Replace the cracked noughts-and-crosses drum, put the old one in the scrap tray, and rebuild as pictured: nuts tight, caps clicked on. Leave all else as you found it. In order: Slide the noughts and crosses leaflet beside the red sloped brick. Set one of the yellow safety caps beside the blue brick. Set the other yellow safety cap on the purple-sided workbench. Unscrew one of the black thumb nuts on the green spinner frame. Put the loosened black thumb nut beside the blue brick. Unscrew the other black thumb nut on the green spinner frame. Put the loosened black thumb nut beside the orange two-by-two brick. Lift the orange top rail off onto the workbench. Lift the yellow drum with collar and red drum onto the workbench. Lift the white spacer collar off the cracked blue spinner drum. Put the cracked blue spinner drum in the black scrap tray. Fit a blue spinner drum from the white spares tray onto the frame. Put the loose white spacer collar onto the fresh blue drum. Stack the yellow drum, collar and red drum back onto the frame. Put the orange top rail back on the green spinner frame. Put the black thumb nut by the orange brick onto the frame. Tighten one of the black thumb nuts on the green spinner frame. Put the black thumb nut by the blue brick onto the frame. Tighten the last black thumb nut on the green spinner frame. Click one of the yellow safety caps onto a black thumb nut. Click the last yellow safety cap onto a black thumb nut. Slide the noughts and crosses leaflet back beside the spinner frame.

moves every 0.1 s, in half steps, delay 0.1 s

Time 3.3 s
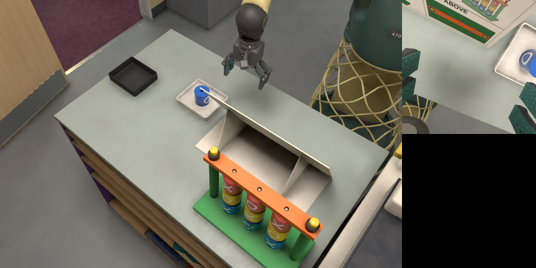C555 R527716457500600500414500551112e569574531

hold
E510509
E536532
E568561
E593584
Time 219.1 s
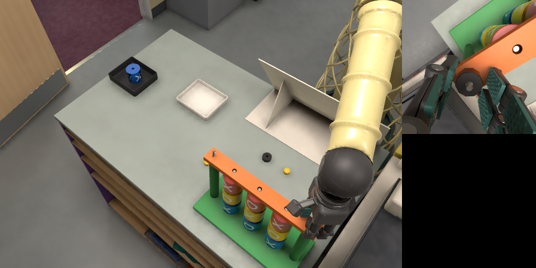C555 R554694324499600500492500600037e594609435

R502498501500394500500
R502498501500394500500
R500498500500394500500
R500500500500394500500
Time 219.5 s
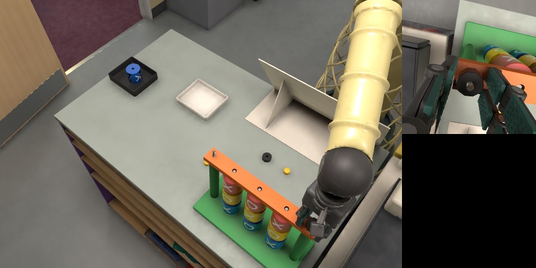C555 R555694324499600500423500564037e592609435

R500500500500394500500
R502500501500394500500
R502498501500396500500
R500498500500396500500
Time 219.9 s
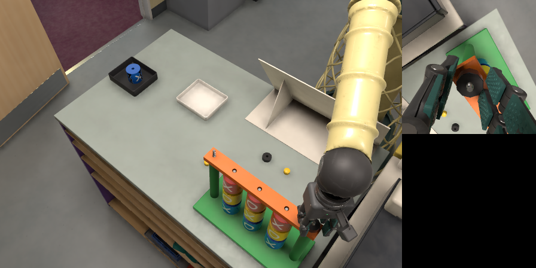C555 R555694324500600500401500490037e590609436

R500500500500394500500
R500502500500394500500
R500500500500394500500
R500498500500394500500
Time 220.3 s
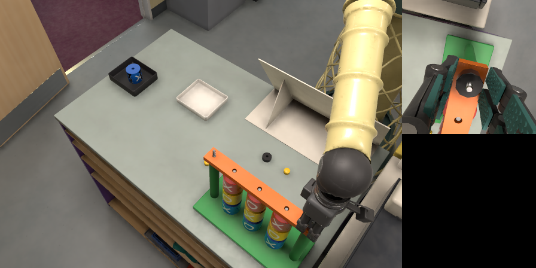C555 R554694324500600500438500422037e588610437

R500498500500394500500
R502500501500394500500
R502500501500394500500
R500498500500396500500
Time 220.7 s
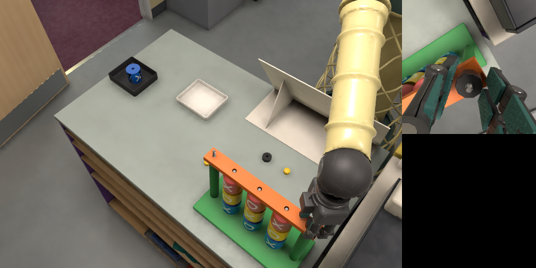C555 R555694324500600500513500401037e586610437

R500498500500410500500
R501500498498428499500
R501500498498460499500
R500498500500486500500
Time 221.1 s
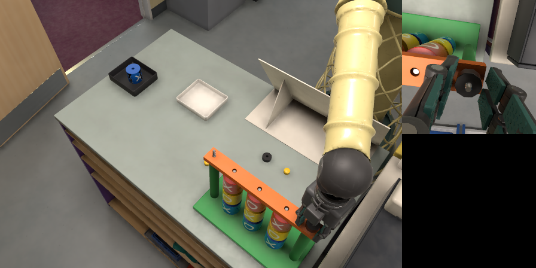C555 R555694324500600500568500426037e585611438

hold
R502500501
hold
hold
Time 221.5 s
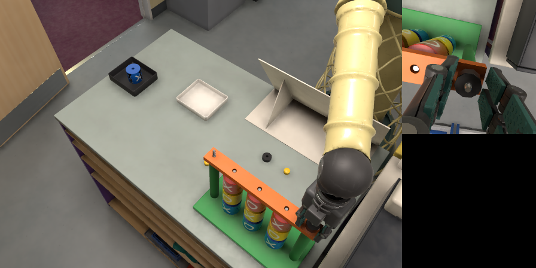C555 R555694324500600500569500428037e585611438

hold
R500498500
R500498500500500500462
hold
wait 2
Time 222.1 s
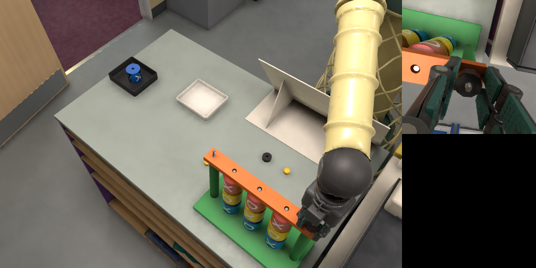C555 R555694324500600500569500428029e585611438

R502500501500516500500
R502500501500544500500
R502500501500570500500
R503500500500592500500
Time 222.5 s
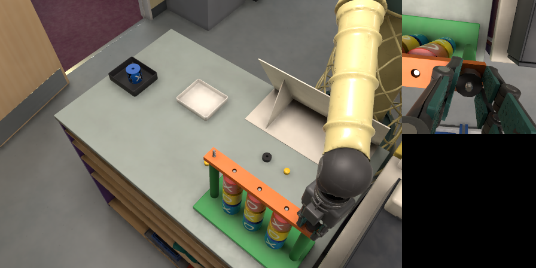C555 R554694324500600500558500418027e585611438

R503500500500602500500
R503500500500606500500
R502500501500606500500
R502500501500606500500
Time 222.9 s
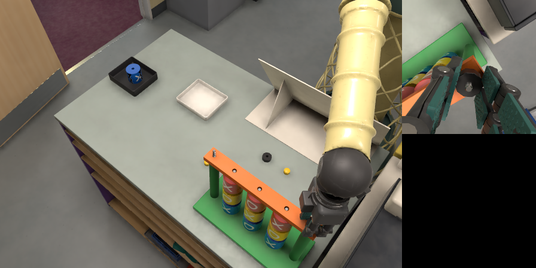C555 R554694324500600500488500401027e587610437

R502500501500606500500
R502500501500606500500
R503500500500606500500
R503500500500606500500
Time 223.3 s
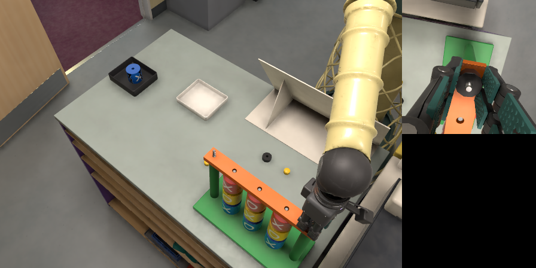C555 R554694324500600500421500439027e589609437

R503500500500606500500
R502500501500606500500
R502500501500606500500
R503500500500606500500
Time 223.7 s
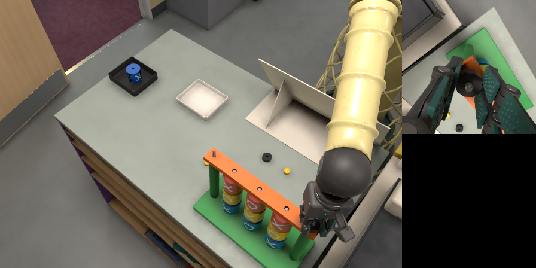C555 R554694324499600500401499515027e591609436

R503500500500606500500
R503500500500604500500
R503500500500604500500
R503500500500606500500
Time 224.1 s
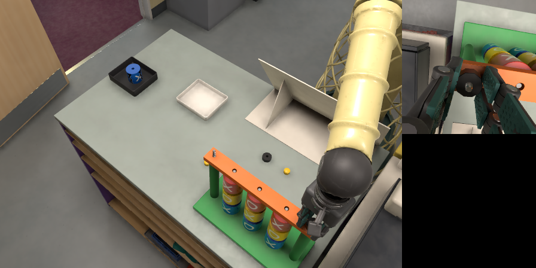C555 R554694324499600500441500581027e593609435

R503500500500608500500
R503500500498606499500
R503500500498606499500
R503500500500606500500
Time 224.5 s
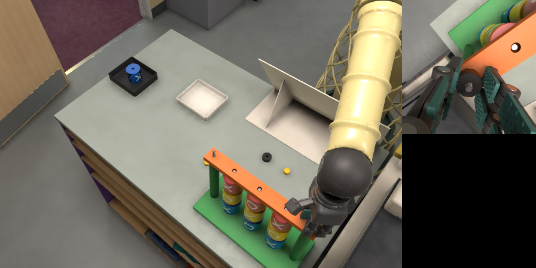C555 R554694324499600500517500599027e595610435

R503500500500606500500
R503500500500606500500
R503500500500598500500
R503500500500584500500
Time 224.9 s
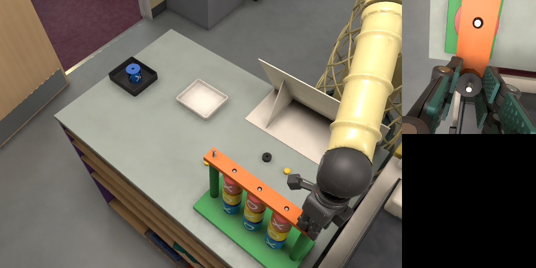C555 R554694324499600500582501557027e597610434

R503500500500558500510
R503500500500526500500
hold
hold
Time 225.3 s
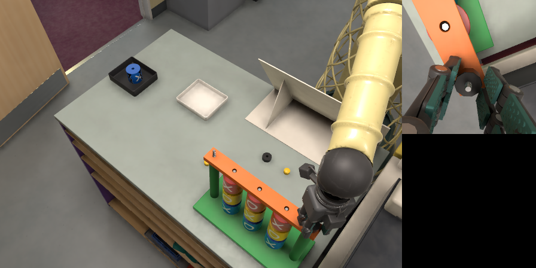C555 R555694324499600500599501516038e598611434

R497498500500484500500
R499498502500456500500
R500500500500428500500
R500500500500408500500
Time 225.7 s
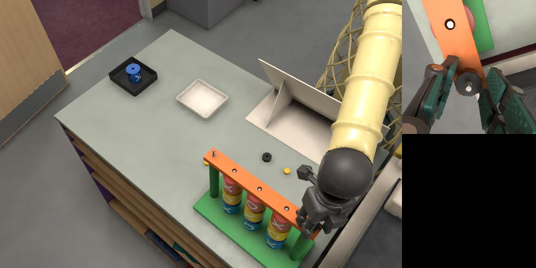C555 R554694324499600500595501531037e597610434

R502500501500398500500
R502498501500394500500
R500498500500394500500
R500500500500394500500
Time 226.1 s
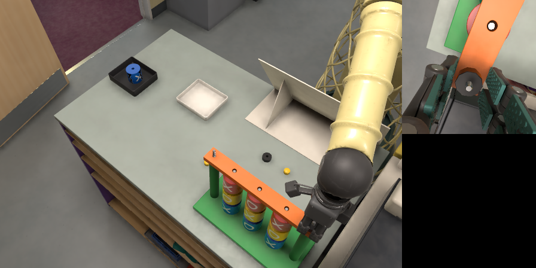C555 R554694324499600500550501587037e596610434

R500500500500394500500
R500500500500394500500
R502500501500396500500
R502500501500396500500
